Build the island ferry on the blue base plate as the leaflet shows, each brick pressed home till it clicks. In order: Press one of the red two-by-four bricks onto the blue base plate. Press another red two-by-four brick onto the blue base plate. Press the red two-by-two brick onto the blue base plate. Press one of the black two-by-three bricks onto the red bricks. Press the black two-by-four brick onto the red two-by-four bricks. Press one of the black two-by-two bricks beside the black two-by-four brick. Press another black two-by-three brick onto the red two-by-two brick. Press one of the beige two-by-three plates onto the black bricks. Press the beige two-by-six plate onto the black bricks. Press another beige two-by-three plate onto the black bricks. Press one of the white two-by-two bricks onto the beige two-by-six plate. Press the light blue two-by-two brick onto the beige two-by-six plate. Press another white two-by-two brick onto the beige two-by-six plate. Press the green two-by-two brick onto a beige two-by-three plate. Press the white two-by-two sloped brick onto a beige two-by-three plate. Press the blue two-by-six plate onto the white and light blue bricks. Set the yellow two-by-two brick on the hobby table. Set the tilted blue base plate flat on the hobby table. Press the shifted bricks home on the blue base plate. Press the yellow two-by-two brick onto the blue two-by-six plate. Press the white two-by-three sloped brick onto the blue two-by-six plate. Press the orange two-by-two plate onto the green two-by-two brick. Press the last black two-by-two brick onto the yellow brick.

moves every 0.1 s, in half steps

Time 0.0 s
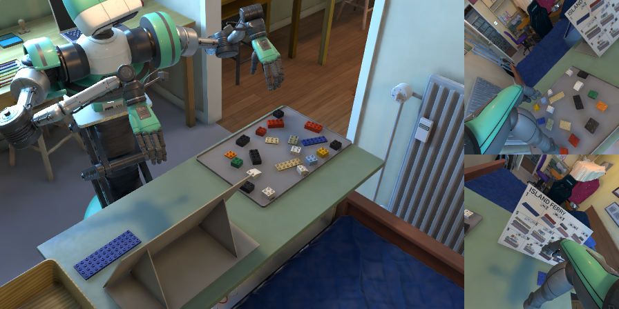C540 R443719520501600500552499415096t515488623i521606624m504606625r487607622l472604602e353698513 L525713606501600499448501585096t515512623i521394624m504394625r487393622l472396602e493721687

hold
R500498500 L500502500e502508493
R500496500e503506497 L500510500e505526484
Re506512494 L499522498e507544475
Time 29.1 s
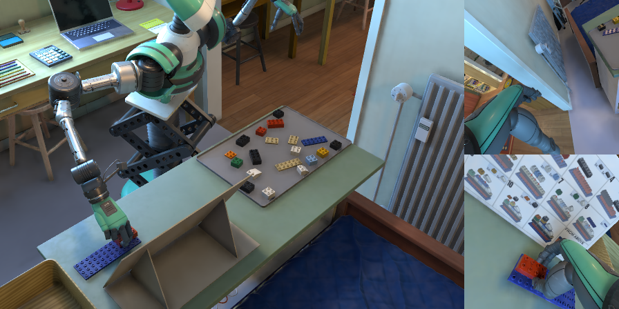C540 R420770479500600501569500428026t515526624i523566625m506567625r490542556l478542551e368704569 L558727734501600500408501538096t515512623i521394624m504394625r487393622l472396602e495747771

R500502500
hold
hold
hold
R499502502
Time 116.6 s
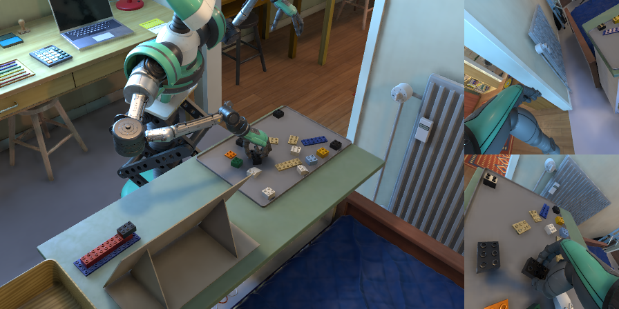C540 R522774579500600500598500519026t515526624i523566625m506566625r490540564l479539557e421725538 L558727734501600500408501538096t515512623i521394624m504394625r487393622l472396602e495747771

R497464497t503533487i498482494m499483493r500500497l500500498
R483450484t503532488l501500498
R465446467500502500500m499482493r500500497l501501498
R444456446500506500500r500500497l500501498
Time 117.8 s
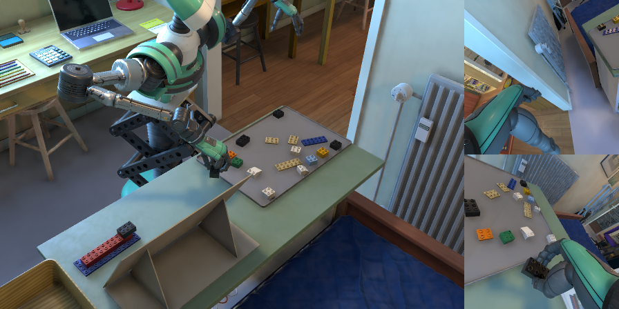C540 R485760543501600500599499488025t515526624i524566625m507566625r490541556l478541551e381688559 L558727734501600500408501538096t515512623i521394624m504394625r487393622l472396602e495747771

R420496424499524502500r500502499
R420496424499524502500
R420498424500524500500
R420498424500524500500
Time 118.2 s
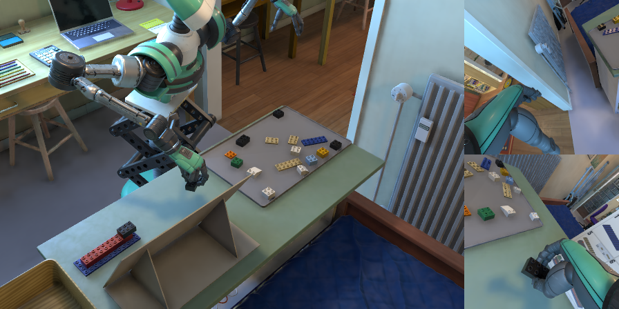C540 R468759527501600500595499470025t515526624i524566625m507566625r490543556l478541551e373685569 L558727734501600500408501538096t515512623i521394624m504394625r487393622l472396602e495747771

R420498424501526502500
R422498423499526502500
R423496425498524501500
R420496424498524501500
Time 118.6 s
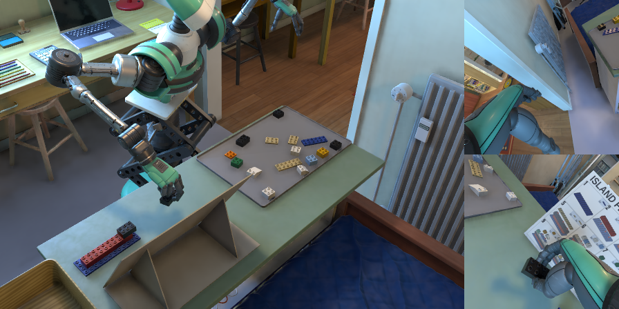C540 R451759511501600500588499452025t515526624i524566625m507566625r490543556l478541551e369687574 L558727734501600500408501538096t515512623i521394624m504394625r487393622l472396602e495747771

R420498424500524500500
R420498424500524500500
R421498426499524502500
R423498425499522502500
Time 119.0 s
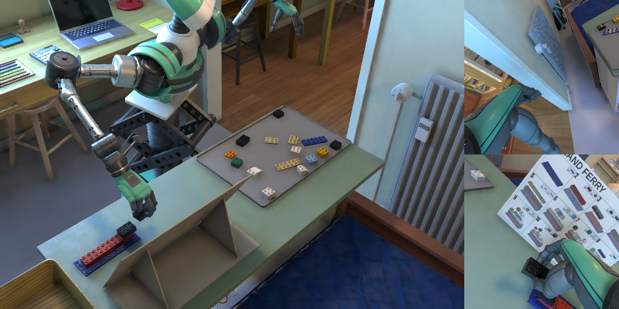C540 R433759494501600500578499437025t515526624i524566625m507566625r490543556l478541551e368689575 L558727734501600500408501538096t515512623i521394624m504394625r487393622l472396602e495747771

R423500425498516501500
R426504430500510500500
R435510436
R449516451
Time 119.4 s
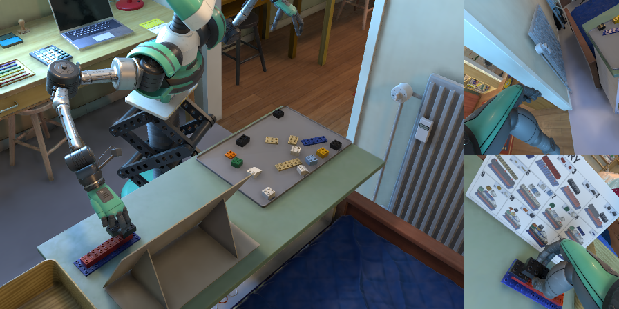C540 R417760479501600500572500431025t515526624i524566625m507566625r490543556l478541551e368696570 L558727734501600500408501538096t515512623i521394624m504394625r487393622l472396602e495747771

R465524467
R483526484
R494522495t504533487
R500512500
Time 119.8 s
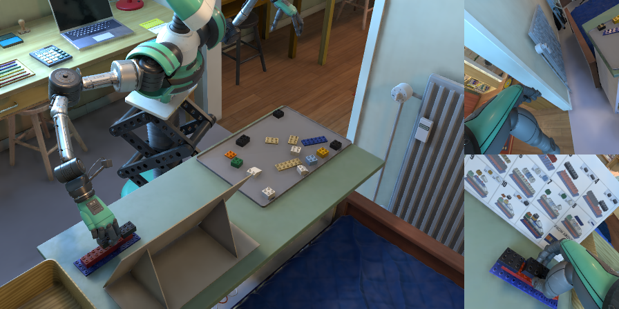C540 R413765475501600500573500431025t515526624i524566625m507566625r490543556l478541551e370700568 L558727734501600500408501538096t515512623i521394624m504394625r487393622l472396602e495747771

hold
hold
hold
R502506506498500501500
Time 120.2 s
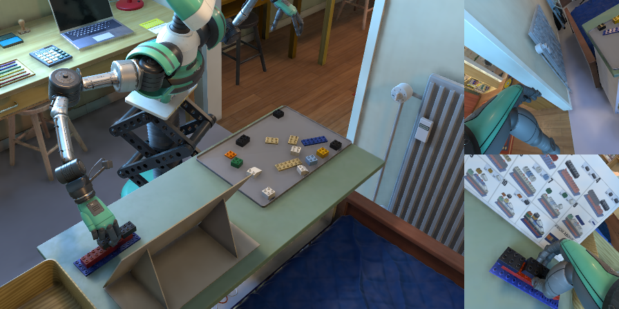C540 R413765475501600500572499431025t516526624i524566625m507566625r490543556l478541551e370700568 L558727734501600500408501538096t515512623i521394624m504394625r487393622l472396602e495747771

R503512510496500499500
R502512508
R501508504
R501506502
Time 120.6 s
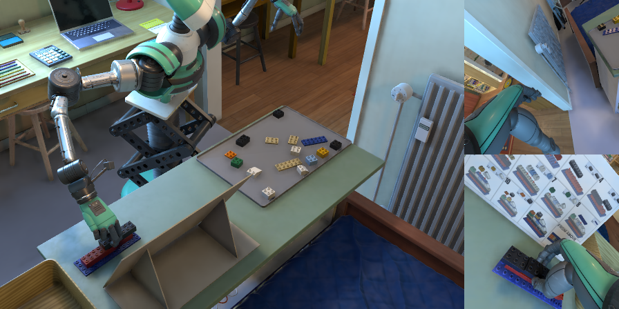C540 R413768476501600498572498431025t516526624i524566625m507566625r490543556l478541551e369700569 L558727734501600500408501538096t515512623i521394624m504394625r487393622l472396602e495747771

R500506500
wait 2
R498502501
R499500502
hold
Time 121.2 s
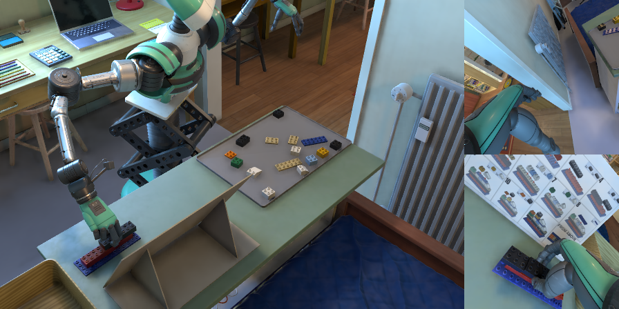C540 R413768476501600498572498431025t516526624i524566625m507566625r490543556l478541551e368700569 L558728734501600500408501538096t515512623i521394624m504394625r487393622l472396602e495747771

hold
hold
R500502500
R500502500
hold
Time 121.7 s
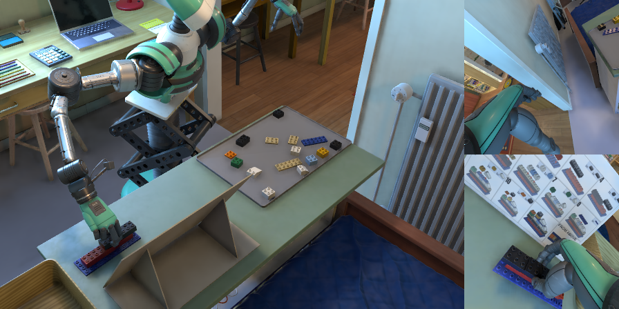C540 R413768476501600498572498431025t516526624i524566625m507566625r490543556l478541551e368700569 L558727734501600500408501538096t515512623i521394624m504394625r487393622l472396602e495747771

hold
R500504500t506540482i497479492m498479491
R498508501t506542480i497478491m498478490
R498512501
R498516501
R499520502
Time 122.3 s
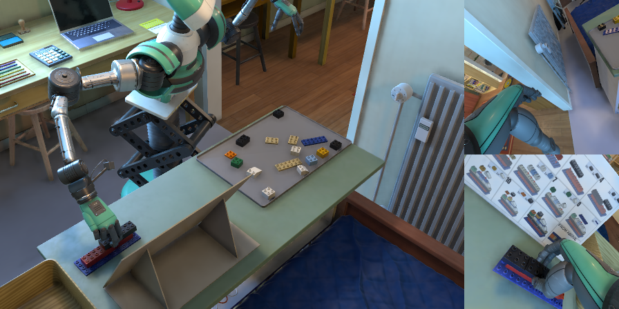C540 R413768476501600497572497431025t516526624i525566625m506566625r490543556l478541551e368701569 L558728735501600500408501538096t515512623i521394624m504394625r487393622l472396602e495747771

R499524502
R499528502
R497532503t505542480i496478492
R497532503
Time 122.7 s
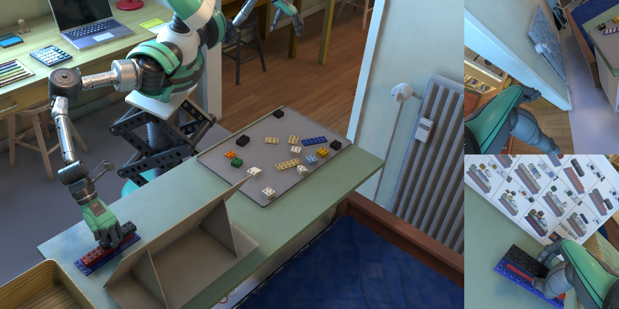C540 R413769476502600497572497431025t515526624i524566625m506566625r490543556l478541551e368701569 L558728735501600500408501538096t515512623i521394624m504394625r487393622l472396602e495747771

R497534505
R497536503
R495536504
R495532504
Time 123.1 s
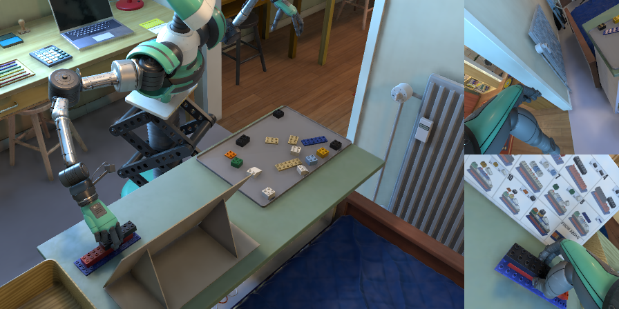C540 R413772477501600497572497431025t515527624i523566625m505566625r490543556l478541551e368702569 L558728735501600500408501538096t515512623i521394624m504394625r487393622l472396602e495747771

hold
hold
R498514499
R498504499
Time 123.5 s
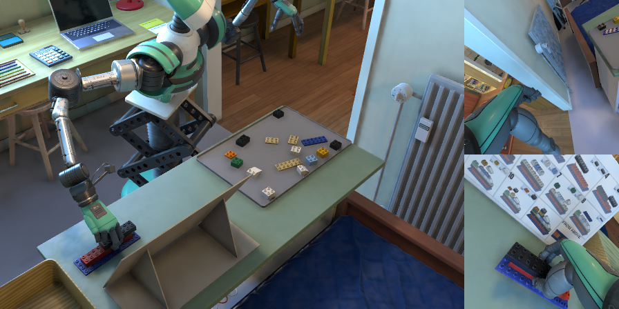C540 R413772477501600497572497431025t515527624i523566625m505566625r490543556l478541551e368702569 L558728735501600500408501538096t515512623i521394624m504394625r487393622l472396602e495747771

R498504499
hold
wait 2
R499502498t503531488i498484495m500485494
R499500498t501510498i500495499m500495499
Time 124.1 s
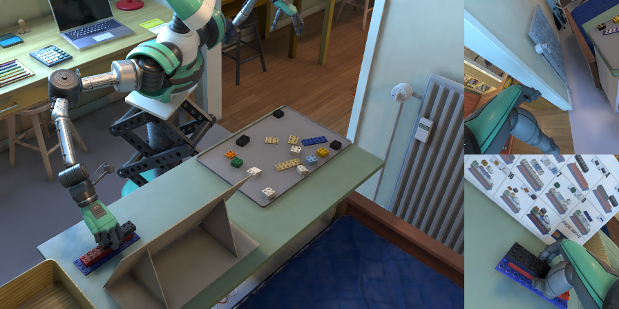C540 R413772477501600498573498431025t515526624i523566625m506566625r490543556l478541551e368702569 L558727734501600500408501538096t515512623i521394624m504394625r487393622l472396602e495747771

Rt500499500i500501500m500501500
R500500500t500499500i500501500m500501500
Rt500499500i500502500m500502500
R498498501t500499500i500502500m500502500
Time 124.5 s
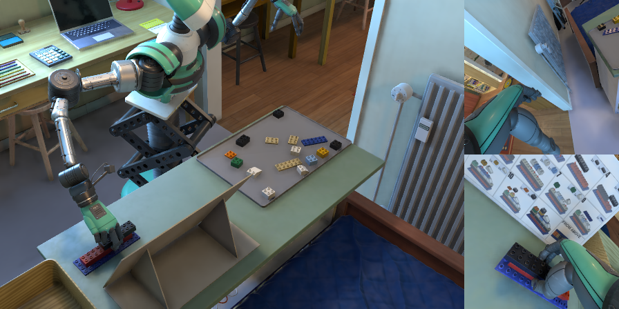C540 R413772477501600498572498431030t515523624i523569625m506568626r490543556l478541551e368701569 L558727734501600500408501538096t515512623i521394624m504394625r487393622l472396602e495747771

R500490500t500494500i500507500m500506500r500499502l500499502
R500480500t500494500i500507500m500507500r500498504
R500470500t500496500i500505500m500505500l500498505
R503462503i500501500r500499506l500499503
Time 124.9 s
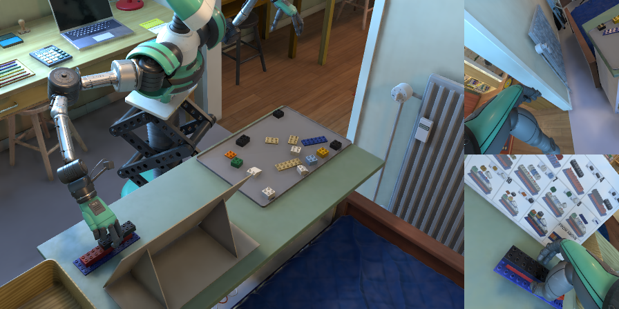C540 R413767477501600498573498431042t515518624i524575625m506575626r490541559l478540555e368700570 L558727734501600500408501538096t515512623i521394624m504394625r487393622l472396602e495747771

R519458521m501500500r500499505
R538458541500498500500t500501500r500500504l501500502
R554466561500490500500r500500502
R566480574502482499500r500500502
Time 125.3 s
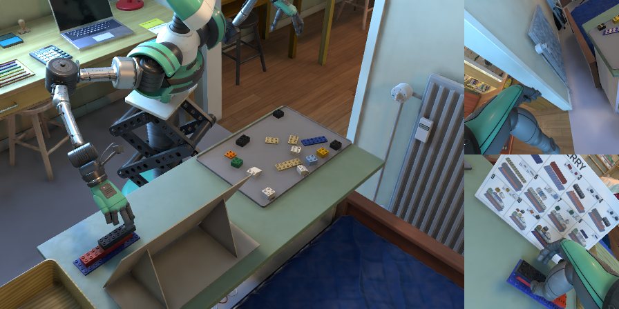C540 R422759487501600498576498435041t515519624i523575625m507575626r490541564l479539557e366694575 L558727734501600500408501538096t515512623i521394624m504394625r487393622l472396602e495747771

R569492575502474499500l500500502
R566498572502466499500
R563500569502462499500r500500501l500500502e495506506
R560500567502462499500e498506499
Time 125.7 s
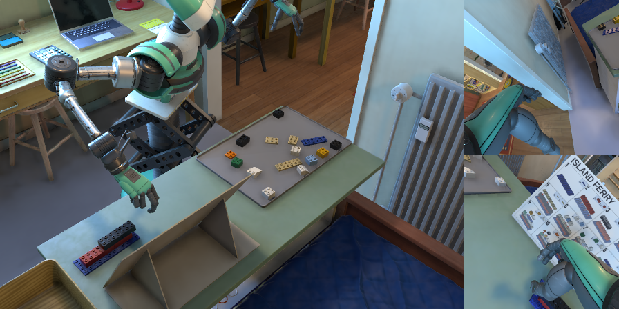C540 R436759502500600498589499455041t515519624i523575625m507575626r490540566l478539559e365694578 L558727734501600500408501538096t515512623i521394624m504394625r487393622l472396602e495747771

R560502567502462499500e499508496
R560502567502462499500
R560502565502464499500
R560500565502464499500
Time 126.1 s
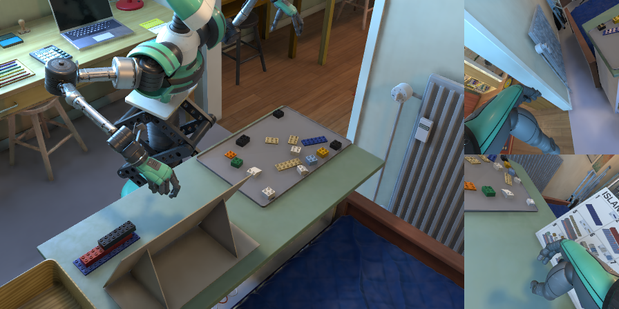C540 R449759517501600499598499481041t515519624i523575625m507575626r490540566l479539559e365695576 L558727734501600500408501538096t515512623i521394624m504394625r487393622l472396602e495747771

R560500567502462499500
R560500567502462499500
R560500565502464499500
R560500565500464500500
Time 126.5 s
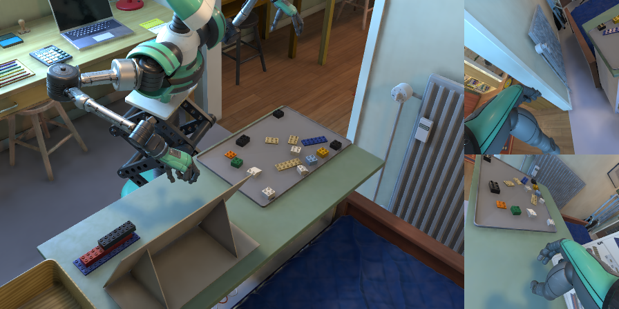C540 R462759531501600500600499509041t515519624i523575625m507575626r490540566l479539559e368697571 L558727734501600500408501538096t515512623i521394624m504394625r487393622l472396602e495747771

R560500567500464500500
R560502567502462499500
R558502568502462499500
R558502568500464500500
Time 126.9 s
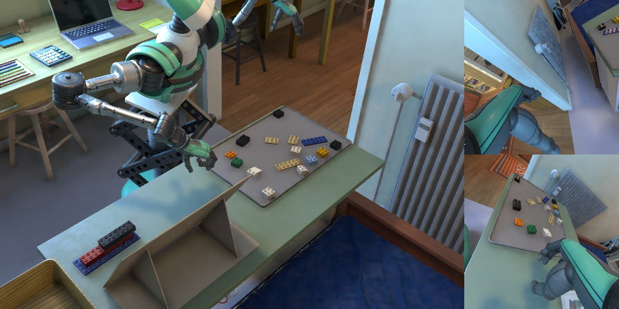C540 R475759546500600500593500537041t515519624i523575625m507575626r490540566l479539559e374699562 L558727734501600500408501538096t515512623i521394624m504394625r487393622l472396602e495747771

R557502568500464500500
R557502570502464499500
R558502574502464499500
R559502578500466500500
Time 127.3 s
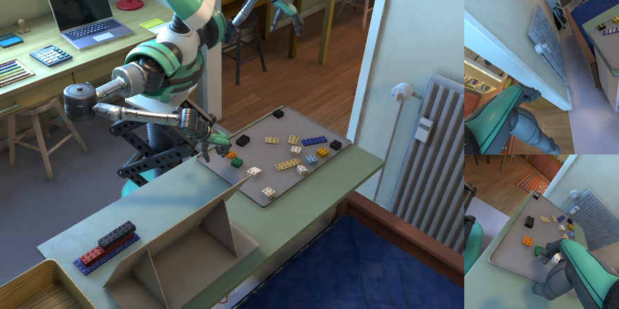C540 R488760562500600500580500560041t515519624i523575625m507575626r490540566l479539559e386703551 L558727734501600500408501538096t515512623i521394624m504394625r487393622l472396602e495747771

R563502581500476500500
R564504585500486500500
R562504588
R561502590
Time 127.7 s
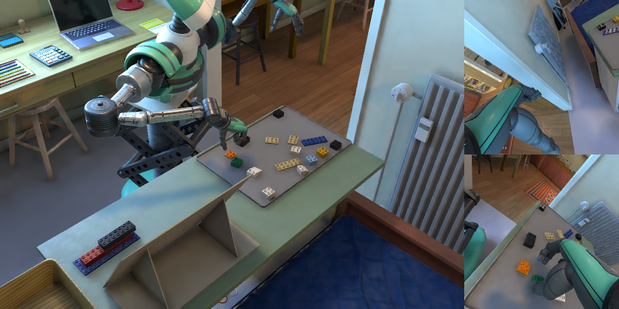C540 R501761580499600500574501568041t515519624i523575625m507575626r490540566l479539559e403709541 L558727734501600500408501538096t515512623i521394624m504394625r487393622l472396602e495747771

R559502591501500498500
R559502591e597532481
R560504588
R560504588
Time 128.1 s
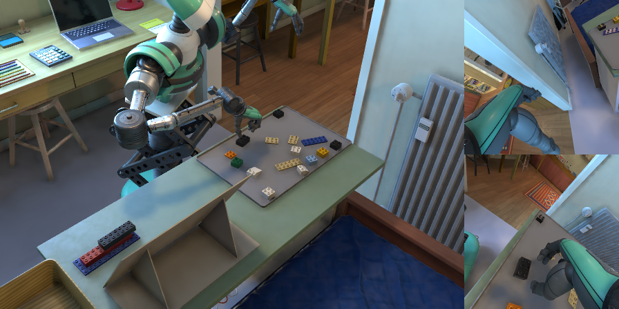C540 R514762600500600500573500568041t515519624i523575625m507575626r490540566l479539559e424716537 L558727734501600500408501538096t515512623i521394624m504394625r487393622l472396602e495747771

R559504591
R560504588
R560504588e613518528
R559504589e610510538
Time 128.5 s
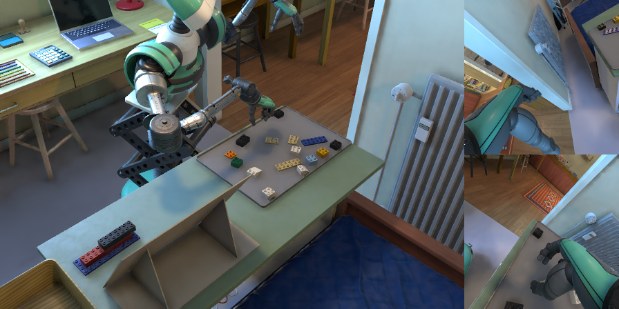C540 R528762619500600500573500568041t515519624i523575625m507575626r490540566l479539559e449722541 L558728734501600500408501538096t515512623i521394624m504394625r487393622l472396602e495747771

R560504588
R560504588
R556506581
R549504573
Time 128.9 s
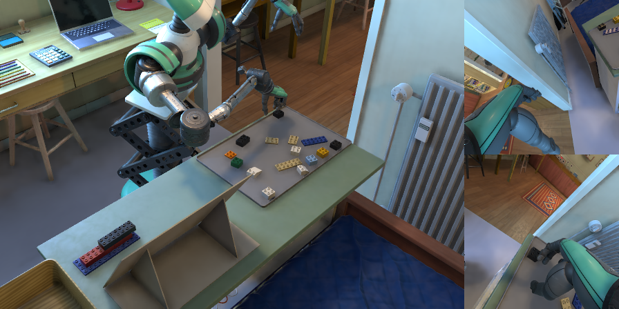C540 R540763638500600500573500568041t515519624i523575625m507575626r490540566l479539559e471725552 L558728734501600500408501538096t515512623i521394624m504394625r487393622l472396602e495747771

R541504559
R533502546
R525502532
R515502521
